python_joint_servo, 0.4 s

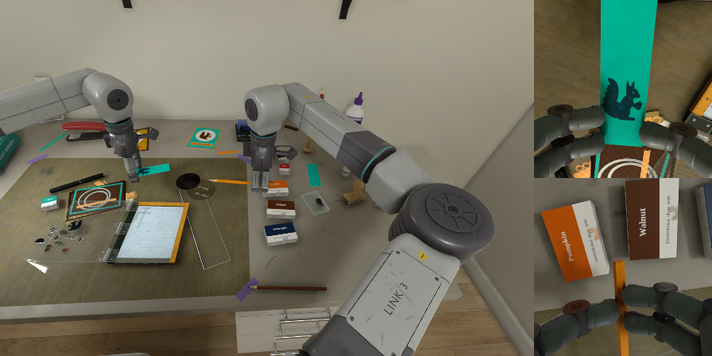R joints 130 55 -102 86 -81 92 36, 669 -303 67, 0 0 -100, -99 11 0, 2, tips 0 -11 129, 12 8 130, -12 8 130. L joints 123 14 -97 57 -81 92 -120, 735 42 50, -2 3 -100, -95 -31 1, 25, tips 0 21 129, 12 -21 131, -12 -21 131. Torso joints 58. Camera 167 -253 574, 72 -10 -69, -7 -100 6
right.servo_j([2.276, 0.961, -1.772, 1.503, -1.417, 1.606, 0.636])
right.gripper.move(0.002)
right.move_thumb(0.000, -0.011, 0.129)
right.move_index(0.012, 0.008, 0.130)
right.move_middle(-0.012, 0.008, 0.130)
left.servo_j([2.153, 0.249, -1.697, 0.991, -1.408, 1.606, -2.089])
left.gripper.move(0.025)
left.move_thumb(0.000, 0.021, 0.129)
left.move_index(0.012, -0.021, 0.131)
left.move_middle(-0.012, -0.021, 0.131)
torso.move(0.058)

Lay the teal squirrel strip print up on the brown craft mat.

right.servo_j([2.240, 0.777, -1.749, 1.363, -1.402, 1.596, 0.671])
right.gripper.move(0.000)
right.move_thumb(0.000, -0.010, 0.129)
right.move_index(0.012, 0.007, 0.130)
right.move_middle(-0.012, 0.007, 0.130)
left.servo_j([2.106, 0.128, -1.718, 0.673, -1.446, 1.599, -2.562])
left.gripper.move(0.023)
left.move_thumb(0.000, 0.019, 0.128)
left.move_index(0.012, -0.020, 0.130)
left.move_middle(-0.012, -0.020, 0.130)
